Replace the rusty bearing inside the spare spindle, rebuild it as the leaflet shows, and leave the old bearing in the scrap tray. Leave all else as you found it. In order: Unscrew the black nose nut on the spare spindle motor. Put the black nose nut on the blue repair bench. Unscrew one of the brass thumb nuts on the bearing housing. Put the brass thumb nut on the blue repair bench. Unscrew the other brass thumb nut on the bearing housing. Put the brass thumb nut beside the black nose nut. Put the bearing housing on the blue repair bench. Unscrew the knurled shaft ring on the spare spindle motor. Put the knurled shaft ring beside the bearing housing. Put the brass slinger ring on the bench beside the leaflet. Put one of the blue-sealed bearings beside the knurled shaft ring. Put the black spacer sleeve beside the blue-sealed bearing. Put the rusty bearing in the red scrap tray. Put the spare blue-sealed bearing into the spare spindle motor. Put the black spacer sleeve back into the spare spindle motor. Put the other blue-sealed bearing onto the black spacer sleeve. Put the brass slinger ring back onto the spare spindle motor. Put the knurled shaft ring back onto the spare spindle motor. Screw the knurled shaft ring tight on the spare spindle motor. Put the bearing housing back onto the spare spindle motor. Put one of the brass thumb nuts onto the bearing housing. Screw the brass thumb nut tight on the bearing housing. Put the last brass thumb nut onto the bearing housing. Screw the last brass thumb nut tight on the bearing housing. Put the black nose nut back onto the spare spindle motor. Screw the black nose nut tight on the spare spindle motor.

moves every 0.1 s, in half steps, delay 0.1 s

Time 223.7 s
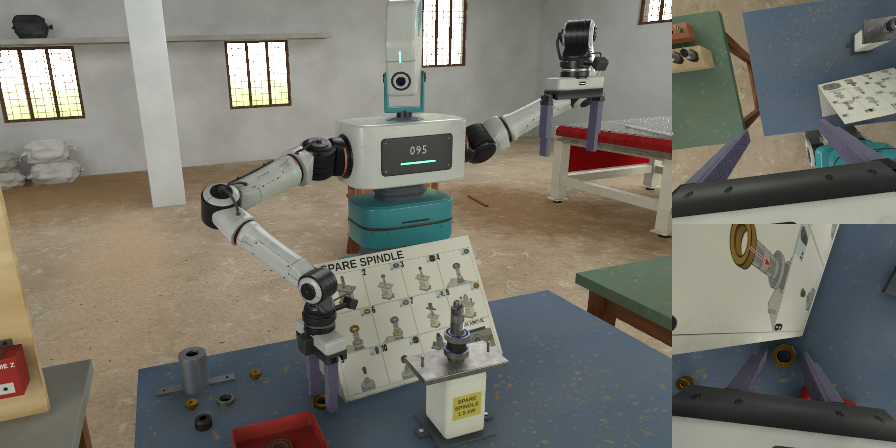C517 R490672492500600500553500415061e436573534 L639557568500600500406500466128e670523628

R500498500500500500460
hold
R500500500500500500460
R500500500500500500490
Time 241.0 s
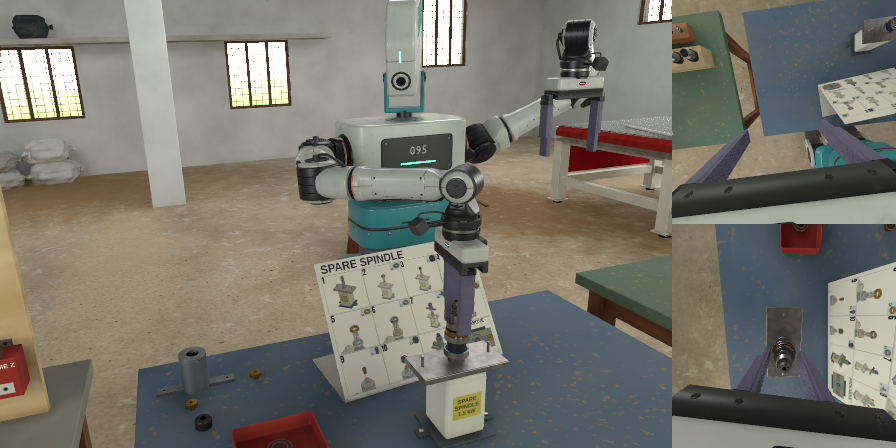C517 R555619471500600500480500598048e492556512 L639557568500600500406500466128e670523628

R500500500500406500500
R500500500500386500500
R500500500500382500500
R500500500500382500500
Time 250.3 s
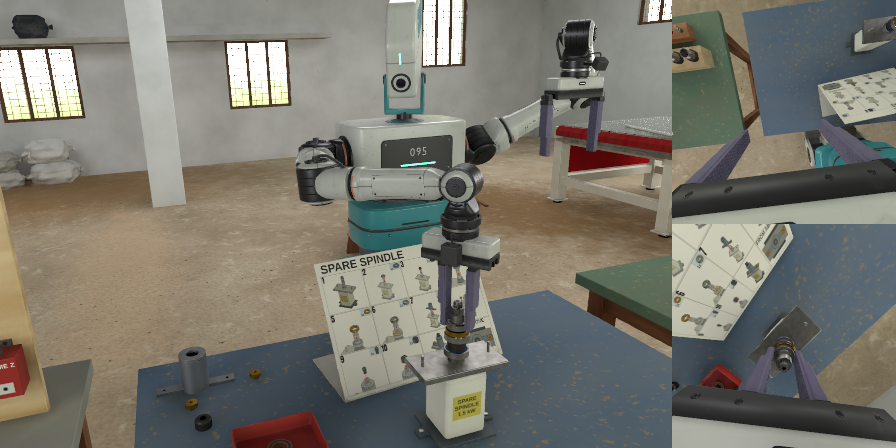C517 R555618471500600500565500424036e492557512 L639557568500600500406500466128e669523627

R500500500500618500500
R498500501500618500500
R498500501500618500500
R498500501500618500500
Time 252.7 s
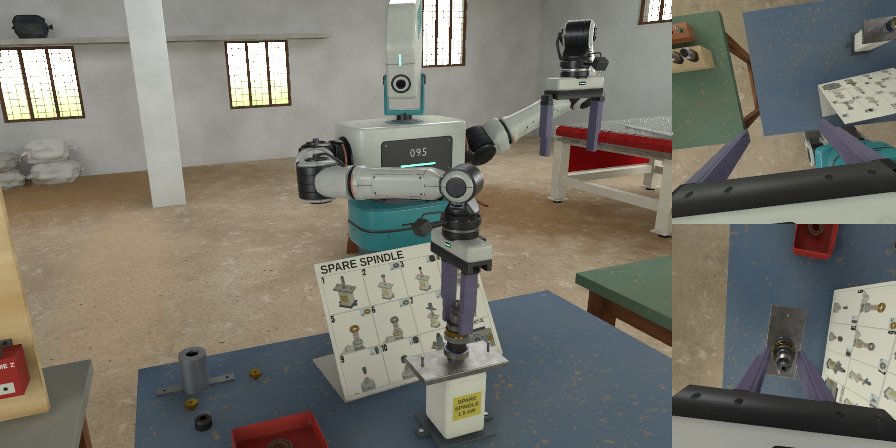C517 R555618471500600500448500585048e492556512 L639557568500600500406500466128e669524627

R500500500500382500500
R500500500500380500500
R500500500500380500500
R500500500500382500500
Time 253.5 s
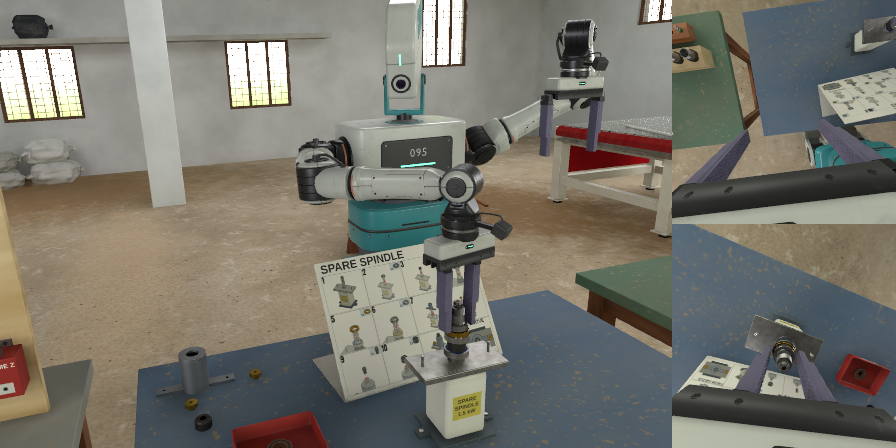C517 R555618471500600500428500430048e492556512 L639557568500600500406500466128e669524627

R500500500500382500500
R500500500500382500500
R500500500500382500500
R500500500500382500500
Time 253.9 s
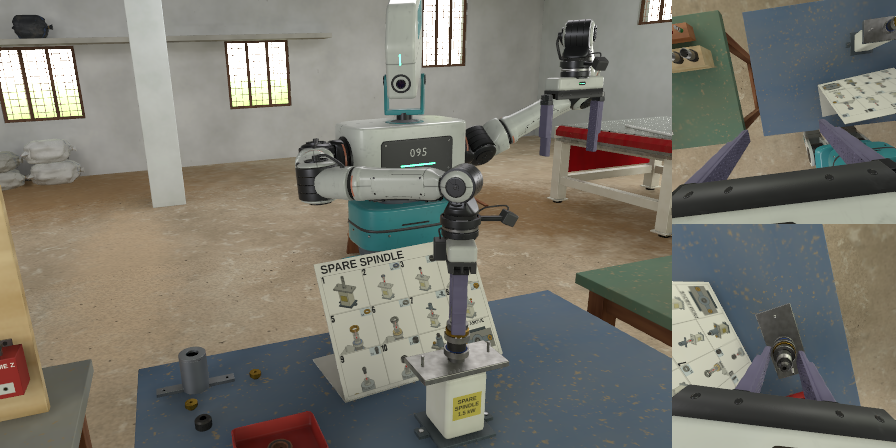C517 R555618471500600500509500400048e491557512 L639557568500600500406500466128e669524627

R500500500500382500500
R500500500501382502500
R500500500501382502500
R500500500500380500500
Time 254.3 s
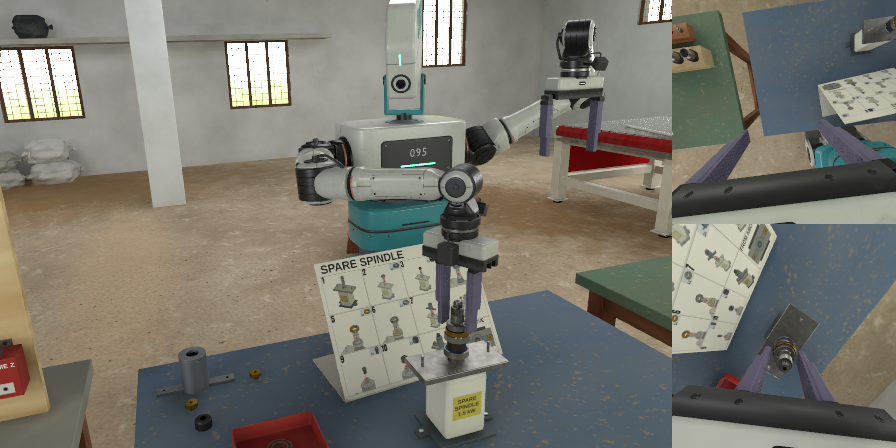C517 R555618471500600500584500445048e492557512 L639557568500600500406500466128e669524627

R500500500500380500500
R500502500500382500500
R500502500501390502500
R500500500501432502500
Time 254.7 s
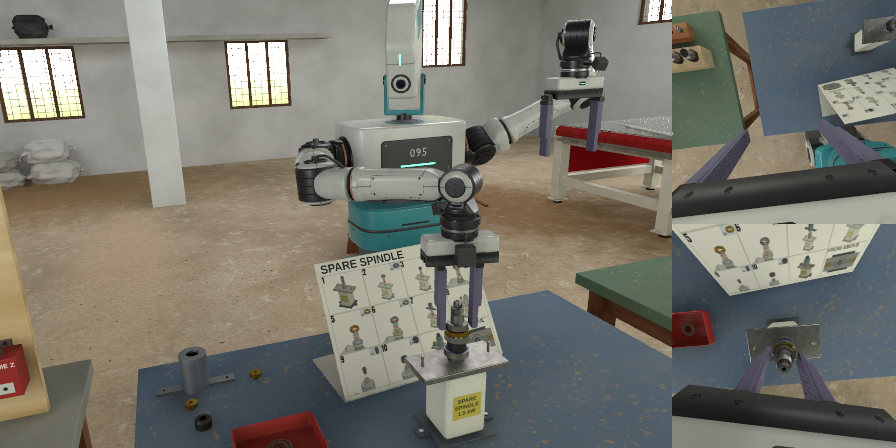C517 R554619471500600500596500529048e492557512 L639557568500600500406500466128e669524627

R500500500500476500500
R500500500
R500500500
R500500500500502500460
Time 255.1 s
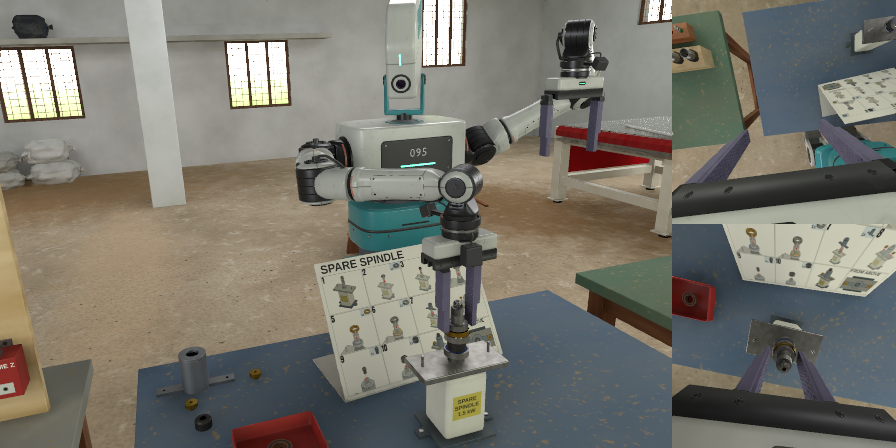C517 R555619471500600500592500539048e492557512 L639557568500600500406500466128e669524627

R500500500500500500460
R500500500500500500460
hold
R500500500500500500463
hold
R500500500500508500500
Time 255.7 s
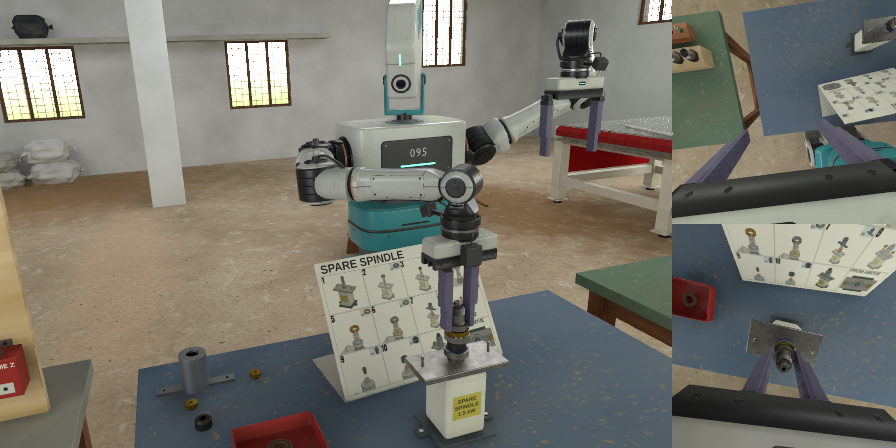C517 R555619471500600500592500539037e492557512 L639557568500600500406500466128e669524627

R500498500500548500500
R502498499500592500500
R502498499500612500500
R500498500500616500500
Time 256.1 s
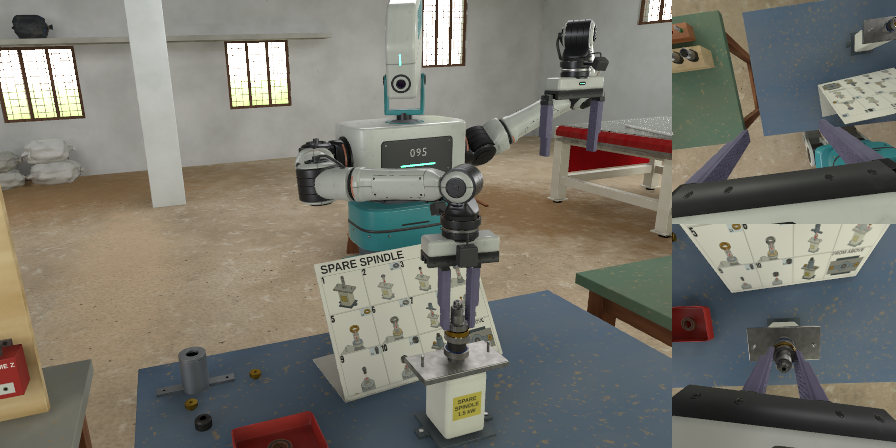C517 R555619471500600500600500494037e492557512 L639557568500600500406500466128e669524627

R500498500500616500500
R500498500500616500500
R500498500500616500500
R500498500500614500500
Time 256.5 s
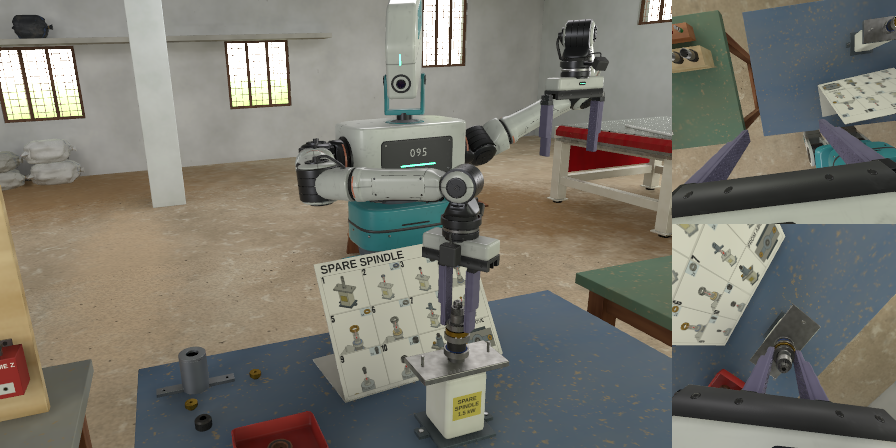C517 R555619471500600500559500419037e492557512 L639557568500600500406500466128e669524627

R500498500500614500500
R500498500500616500500
R500498500500616500500
R500498500500616500500e500494500
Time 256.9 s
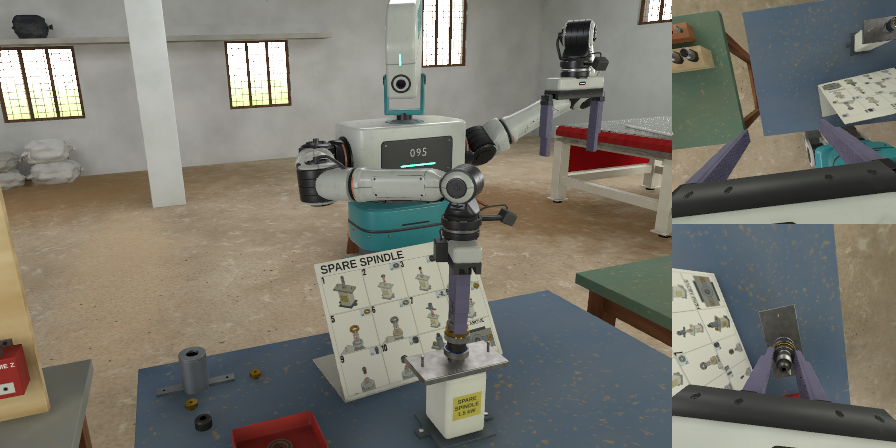C517 R555619471500600500476500403037e492557512 L639557568500600500406500466128e669524627

R500498500500616500500
R500498500500616500500
R500498500500616500500
R501498502500614500500
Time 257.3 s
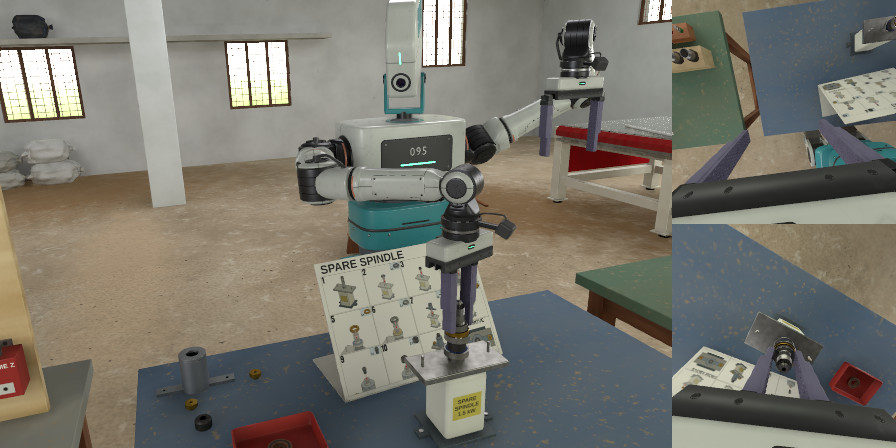C517 R555619471500600500410500456037e492557512 L639557568500600500406500466128e669523627

R501498502500614500500
R501498502500614500500
R501498502500604500500
R501498502500594500500
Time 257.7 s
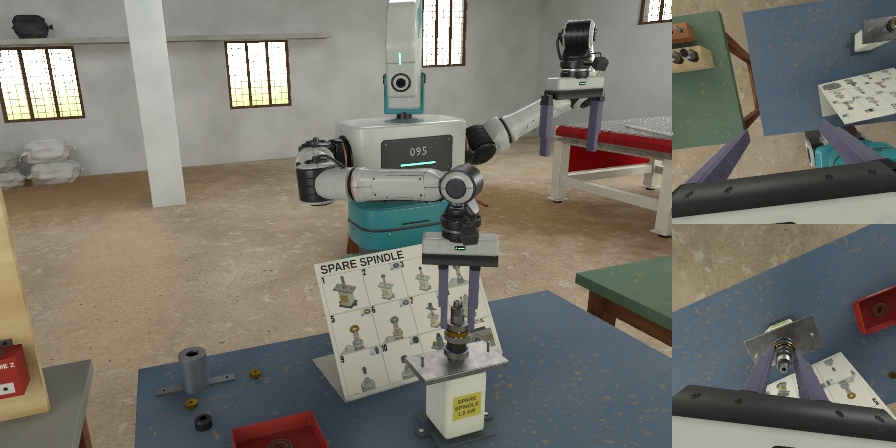C517 R555619471500600500408500539037e492557512 L639557567500600500406500466128e669523627

R500498500500590500500
R500498500500590500500
R499498498500594500500
R499498498500588500500
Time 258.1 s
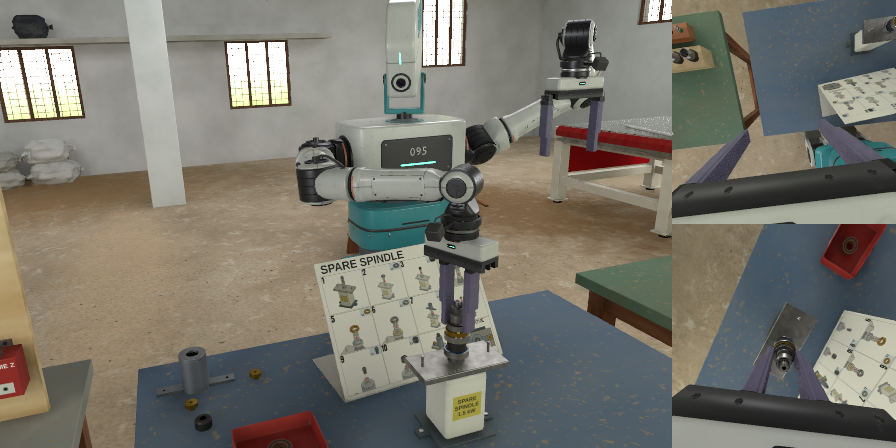C517 R555619471500600500451500587038e492557512 L639557568500600500406500466128e669523627

R500500500500554500500
hold
hold
R498500501500506500500
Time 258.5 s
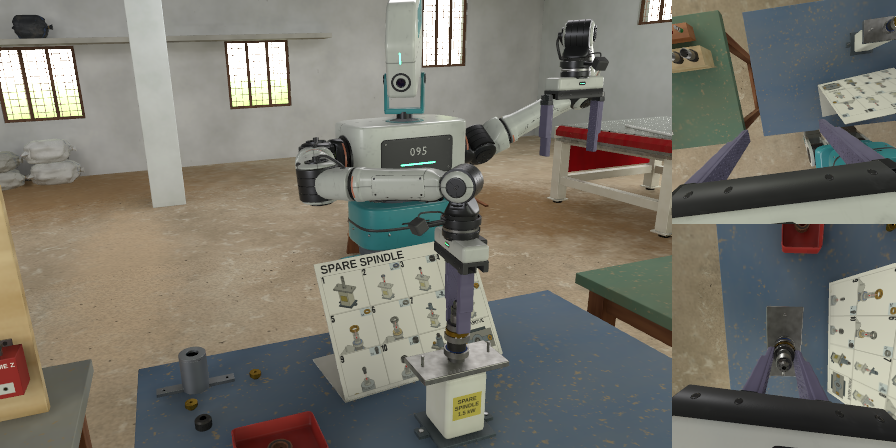C517 R555618471500600500480500598036e492557512 L639557568500600500406500466128e669523627

hold
hold
R498500501500506500512
hold
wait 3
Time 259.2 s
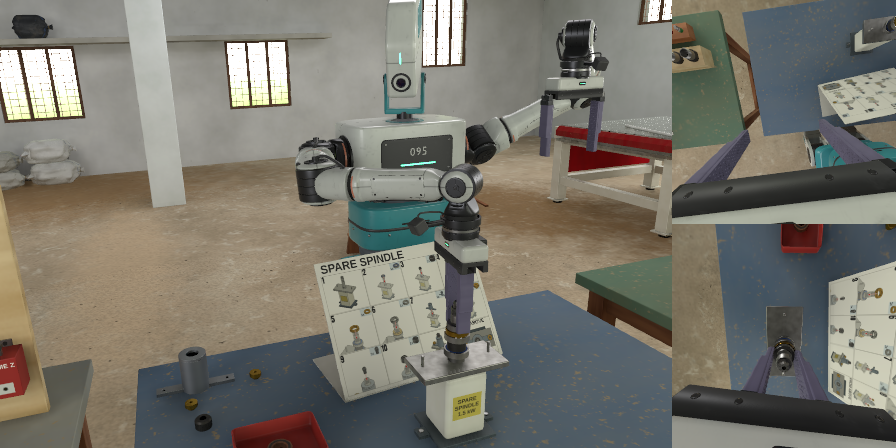C517 R555618471500600500481500598048e491557512 L639557568500600500406500466128e669523627

hold
R502498499
R502482499
R500464500
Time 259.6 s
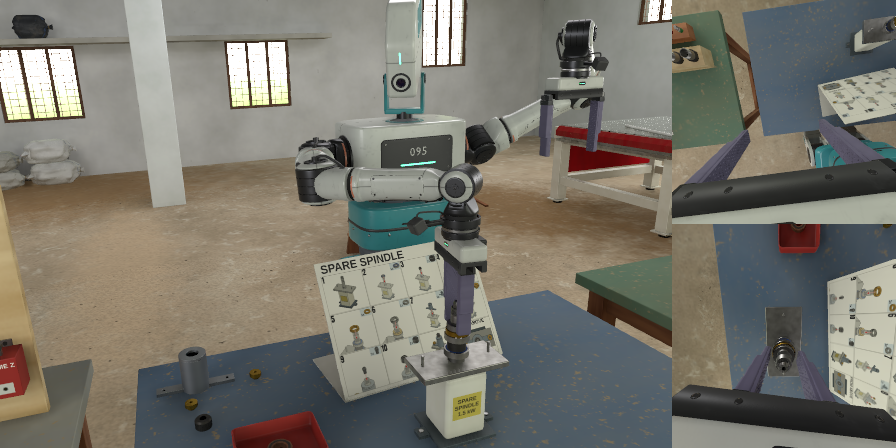C517 R555617471500600500482500598048e492556512 L639557568500600500406500466128e669523627

R500440500
R498424501500498500534
R492422503501492502500
R479432507501486502500
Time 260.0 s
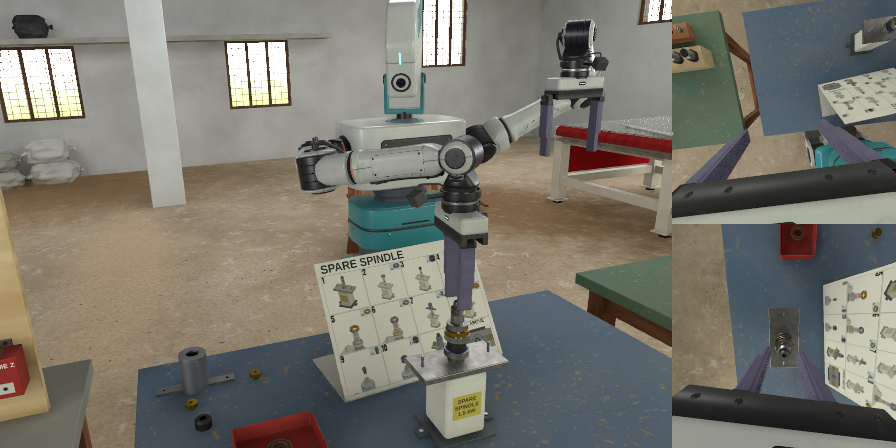C517 R554602471500600500480500598048e493549513 L639557568500600500406500466128e669523627

R450446515500480500500
R421458523500472500500
R398474529500468500500e394484511
R385488533500464500500e381482522
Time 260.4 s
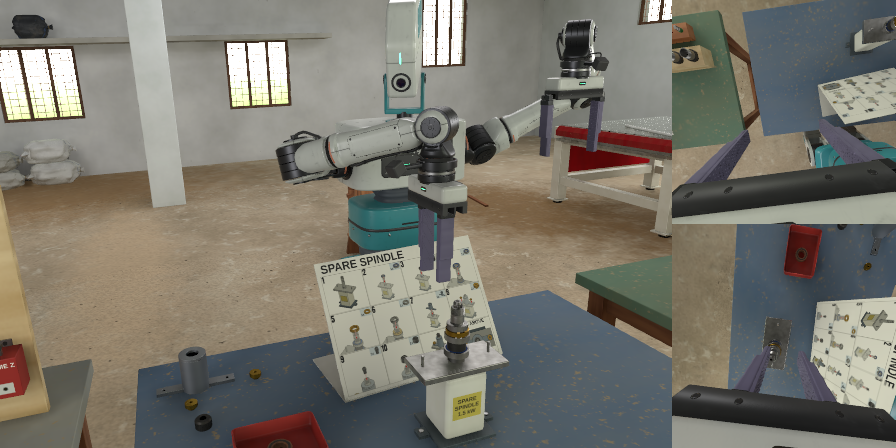C517 R539593476500600499461501592072e476545514 L639557568500600500406500466128e669523627

R379500535503462501500e381498530
R379508535503464501500e388512537
R379514535503464501500
R379518535503462501500
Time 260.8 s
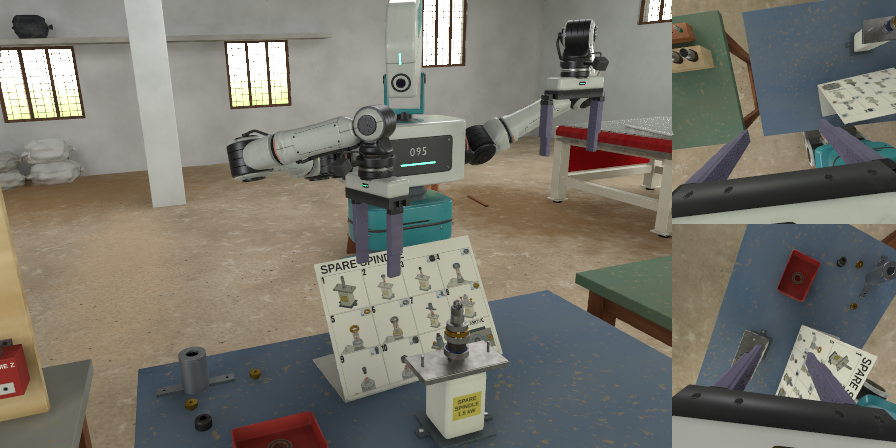C517 R512594484500600499437501578082e451546523 L639557568500600500406500466128e669523627

R379524535503462501500
R381526535503464501500
R383530534503464501500
R385532533501464502500
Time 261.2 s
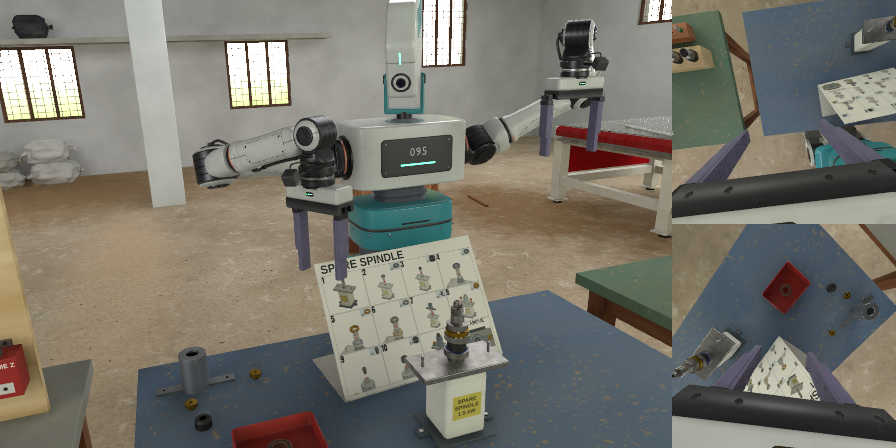C517 R486599491501600500418501557082e430553537 L639557568500600500406500466128e669523627

R385536533501464502500
R387538535501462502500
R389542534501462502500
R388546532503464501500
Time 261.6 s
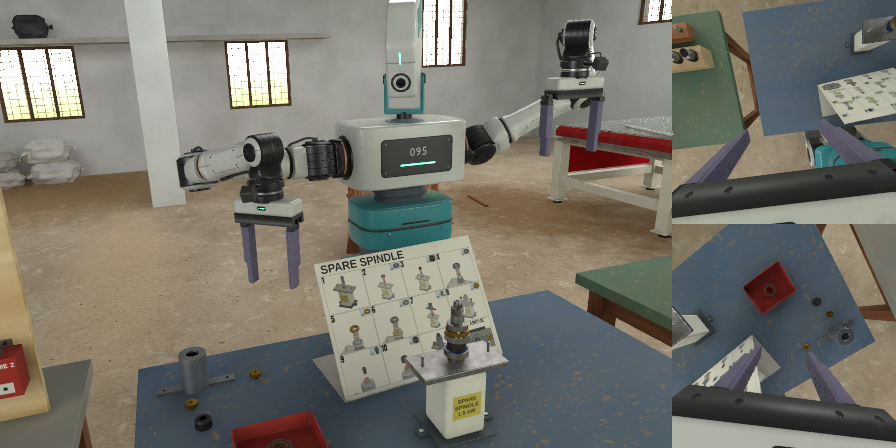C517 R461608499500600499405500532082e417558557 L639557568500600500406500466128e669523627

R390550531502464499500
R392554531500464500500
R394560530499462503500e484510575
R400566528499462503500e489510567
